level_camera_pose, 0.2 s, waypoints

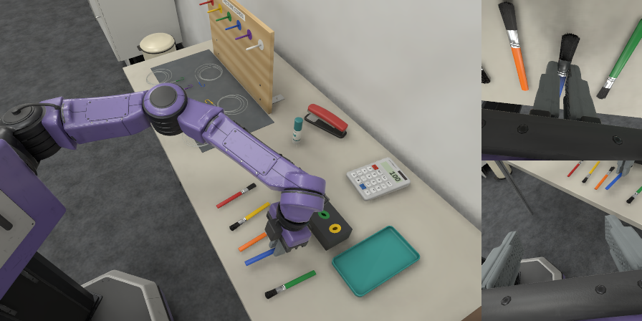R -222 495 45, 19 48 85, 97 5 -25, 94. L 52 703 322, -19 98 -5, 40 2 -92, 12. Camera 752, -4 77 64, 100 5 0
R445624261519548585597505475094 L513676330481598495540502408012

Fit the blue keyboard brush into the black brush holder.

L515667333490599504547509412006
